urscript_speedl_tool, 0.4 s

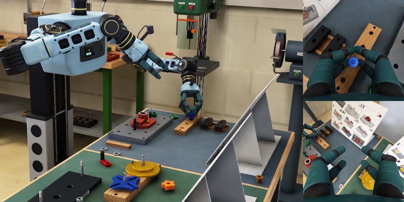R 32 324 1439, 71 67 22, 30 0 -96, 34, tips 19 -25 131, 19 25 131, -19 25 131, -19 -26 131. L 194 593 1830, 8 75 -66, -99 0 -12, 0, tips 19 8 127, 19 -3 125, -19 -17 131, -19 17 131. Base. Camera 655, 1 29 96, 100 -3 0

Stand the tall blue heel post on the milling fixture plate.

speedl(in_tool([0.000, 0.000, 0.000, 0.00, 0.00, 0.00]), a=5) # right
rq_move(179) # right
set_thumb([0.000, 0.000, 0.000]) # right
set_index([0.000, 0.000, 0.000]) # right
set_middle([0.000, 0.000, 0.000]) # right
set_ring([0.000, 0.000, 0.000]) # right
speedl(in_tool([0.051, 0.003, -0.047, -0.01, 0.00, 0.02]), a=5) # left
rq_move(255) # left
set_thumb([0.000, 0.000, 0.000]) # left
set_index([0.000, 0.000, 0.000]) # left
set_middle([0.000, 0.000, 0.000]) # left
set_ring([0.000, 0.000, 0.000]) # left
set_base([0.000, 0.000, 0.000])
